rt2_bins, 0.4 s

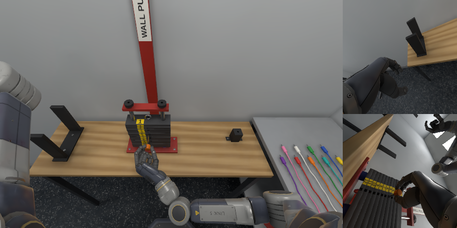R 398 94 898, 100 4 3, -5 97 25, 13, tips 15 33 124, 24 61 125, 6 61 125, -10 43 55, -22 42 51. L 207 548 977, 0 1 -100, -89 -45 -1, 45, tips 15 -17 125, 23 -77 126, 6 -77 125, -10 -40 66, -21 -39 60. Base. Head 0 48. Camera 111 2 1421, 67 0 -74, 0 -100 0

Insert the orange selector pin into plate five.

0 144 128 128 128 128 128 254 128 128 128 128 128 128 128 128 128 128 128 128 128 128 128 128 128 128 128 128 128 136 128 128 128 128 128 128 128 128 128 128 128 128 128 128 128 128 128 128 128 128
